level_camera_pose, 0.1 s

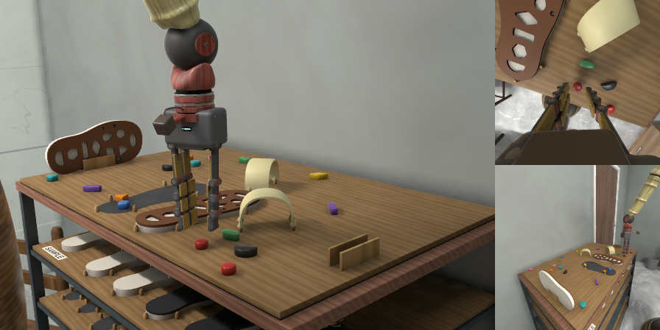R -87 300 894, 0 100 0, 89 0 -45, 35. Base. Camera 369, -1 24 97, 100 3 0
R478575474500600500589500455035 B500500500

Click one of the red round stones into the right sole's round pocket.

R478577473
